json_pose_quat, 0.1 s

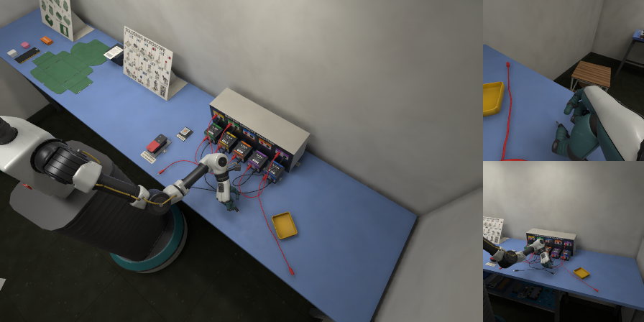R 274 -653 65, 7 -54 -84, -99 -15 2, 14, tips 17 27 106, 17 67 107, 7 44 74, -10 40 66, -22 39 59. Base. Camera -64 -888 1207, 42 25 -87, 46 -89 -3
{"arm": {"position": [0.274, -0.653, 0.065], "rotation": [0.190, 0.731, -0.622, 0.208], "gripper": 0.014, "thumb": [0.017, 0.027, 0.106], "index": [0.017, 0.067, 0.107], "middle": [0.007, 0.044, 0.074], "ring": [-0.010, 0.040, 0.066], "little": [-0.022, 0.039, 0.059]}, "base": [0.000, 0.000, 0.000]}

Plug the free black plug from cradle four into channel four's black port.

{"arm": {"position": [0.271, -0.648, 0.036], "rotation": [0.161, 0.698, -0.679, 0.161], "thumb": [0.017, 0.027, 0.107], "index": [0.017, 0.067, 0.108], "middle": [0.007, 0.043, 0.073], "ring": [-0.010, 0.041, 0.065], "little": [-0.021, 0.039, 0.059]}}
